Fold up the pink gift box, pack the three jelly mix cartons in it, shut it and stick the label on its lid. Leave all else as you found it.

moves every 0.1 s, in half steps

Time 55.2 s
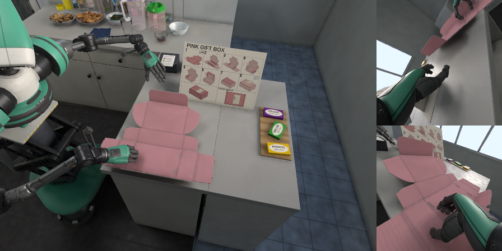C550 R435714389499592538596491525050t515514624i521579625m504579625r487580622l472582610e339688324 L463698509537593496457521588037t569412583i524362602m504357612r484379616l464409605e360677558

Lt492487491i503495495m500490490r499481487l495473486
Lt493494496r499492491l501492493
L505518488498500500500t495498500i500499499l500495495
L511550465496500498500
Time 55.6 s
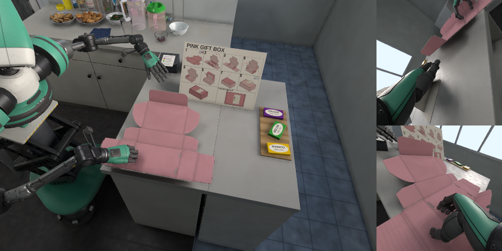C550 R435714389499592538596491525050t515514624i521579625m504579625r487580622l472582610e339688324 L463699508537593495457522587029t557396573i527357597m504347602r482357599l460380588e361677558

L516574447492498497500r500498499
Rr499500501 L516582441490498495500
L515578439492500495500
Rt497499501 L519568432494500494500
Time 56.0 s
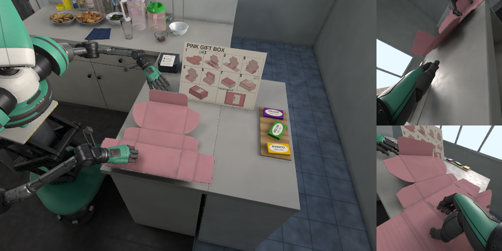C550 R435714389499593538596491525050t515514624i521579625m504579625r488580622l472582610e339688324 L466715496539591490457528586030t555396574i527357597m504347602r482355597l460377585e362687553

L520550422494500496500
L522528412r500500499
L523508404
Rr499501500 L523498402r500500499
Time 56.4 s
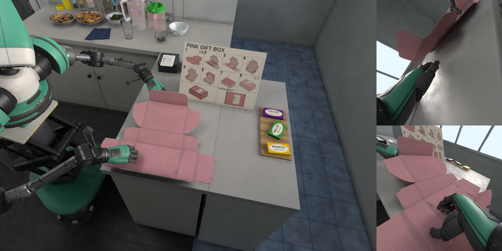C550 R435714389498593538597492525049t515515625i521579625m504579625r488580622l472582610e340688324 L470722478540591488457531585030t555396574i527357597m504347602r482355597l460377585e370696544

L515488405
Rt497499499 L501472408r500500501
L492458414
L488448423
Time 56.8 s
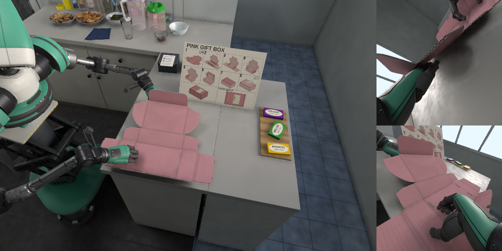C550 R435714389498592538596492525050t515514624i521579625m504579625r488580621l472582610e340688324 L471717458540591488457531585030t555396574i527357597m504347602r482355597l460377585e378700534

L487440429m500501502
L487432433m501501502r500500499
L489434431502500500500m501499500
Rt496499500r499500501 L488438425r500500499
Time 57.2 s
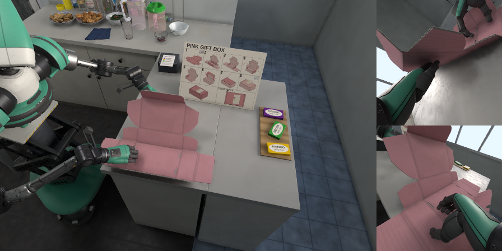C550 R435714389499593538597491525050t515514624i521579625m504579625r488580621l472582610e339688324 L468703443540591488457530585029t555396574i526358598m505347603r482355597l460377585e386699525

L486448419504500502500
L483462413506500504500i501497497m500499499
L481476407508500503500i501497496m500501500
L481490403510502503500
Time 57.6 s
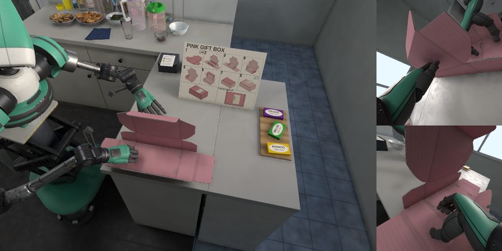C550 R435714389499593538597491525050t515514624i521579625m504579625r488580621l472582610e339688324 L464695425538592493456525586029t555396574i526358598m505346602r482355597l460377585e395696511

L481506405510502503500m500500499
L483522411508500503500i502497497m500499499
L486534421506500504500i502498498
L489542435
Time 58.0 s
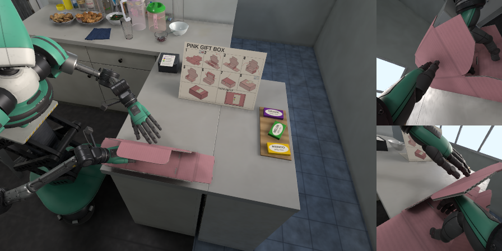C550 R435714389499592538597491525050t515514624i521579625m504579625r488580621l472582610e339688324 L460698406535594499455518587031t555396574i526355595m505346601r482355597l460377585e399694495

L492538452i502499499
Rt495499501 L496528474i505501501
L502512504t499500500i505501501
Rt493497501 L509492539504502500500i507501501
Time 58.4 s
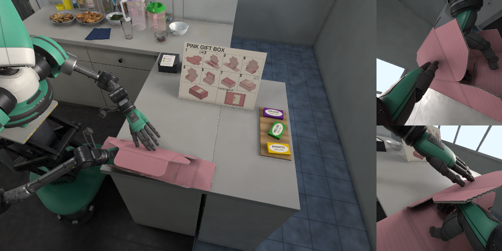C550 R436714388499592539597491523048t517516625i521579625m504579625r487581621l472582610e339688324 L459701402536593496455521587031t553396574i522353592m505346602r482355597l460377585e398696493

Rt493496500 L515476569502502498500t503501500i507503504
L518466583498500498500t502500500i506503503
Rt493495499 L518472581496500498500i504504504
Rr500499501 L517486573496500498500i503503503
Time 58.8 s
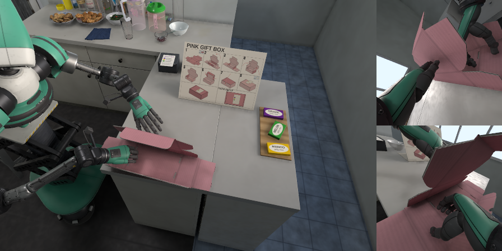C550 R435714388499592538597491524048t515516625i521579625m504579625r487580622l472582610e339688324 L462695417538592494456524587030t556396574i530357596m505346602r482355597l460377585e397696505

L517500567496500498500i501502503
L517508563496500498500i500502502
Rt495495500r501500501 L517512563496500498500i500500501
L515514561496500498500i498499499
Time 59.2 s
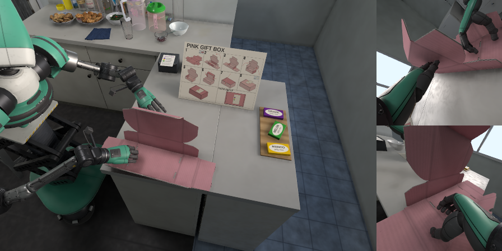C550 R436714388499593538597491524048t515515624i521579625m504579625r487580622l472582610e339688324 L465696431539591490456528586028t556396574i530359599m505346602r482355597l460377585e393697516

L515514561496500498500i497498498
Rt495494500 L513514561i497497496
L503516562498498500500i498497496
L483520563498496500500
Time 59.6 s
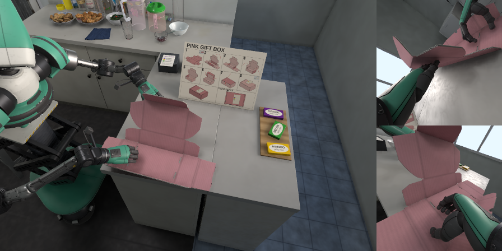C550 R436714388499592538597491524049t515515624i521579625m504579625r488580622l472582610e339688324 L467699445541591488456531585029t556396574i527358599m505346602r482355597l460377585e386697526

Rt495493499 L461524565500494500500i500498497
L441526569500492500500
R496506502 L431526569500490502500
R496476502e506486496 L427526568500488502500
